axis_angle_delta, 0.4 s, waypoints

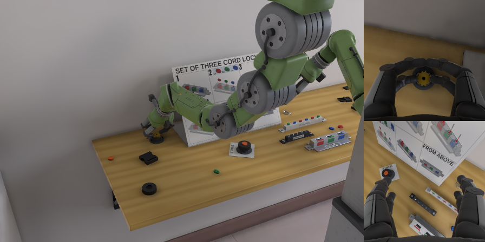R 523 -134 188, 43 39 -81, 67 -74 0, 126, tips 18 -74 147, 18 74 147, -18 74 147, -18 -74 147. L 674 350 29, 54 14 -83, 26 -97 0, 0, tips 18 9 130, 18 -4 130, -18 -21 130, -18 19 131. Base. Camera -571 665 801, 82 -28 -50, -33 -94 -1

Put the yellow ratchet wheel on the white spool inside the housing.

right position: 0.0 0.0 0.0; index: 0.0 0.0 0.0; middle: 0.0 0.0 0.0
left position: 0.0 0.0 -0.1; gripper: 0.7; thumb: 0.0 0.8 0.1; index: 0.0 -0.9 0.0; middle: 0.0 -0.1 0.0; ring: 0.0 0.1 -0.1
base: 0.0 0.0 0.0
